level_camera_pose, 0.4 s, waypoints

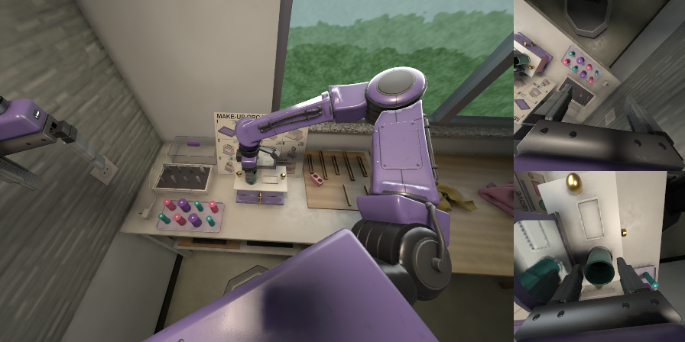R -24 551 389, 0 100 1, -6 1 -100, 62. L -355 259 186, 0 100 0, -90 0 -44, 94. Base. Head -26 54. Camera 728, 0 81 58, 100 0 0
R494638347500600501494501400062 L411565296500600500410500456094 B500500500 E500500

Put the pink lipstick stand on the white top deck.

R498620348500600501490501401050
